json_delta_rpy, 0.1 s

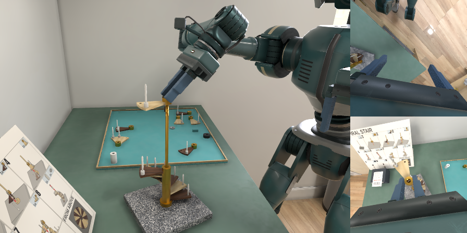R 583 -152 328, 62 -25 -74, -37 -93 0, 22. L 379 174 292, 0 0 -100, 0 100 0, 110. Base. Camera 936 307 504, -59 -72 -37, -78 62 2

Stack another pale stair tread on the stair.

{"right": {"position": {"x": -0.1, "y": 0.1, "z": -2.3}, "grip": 0.00}}
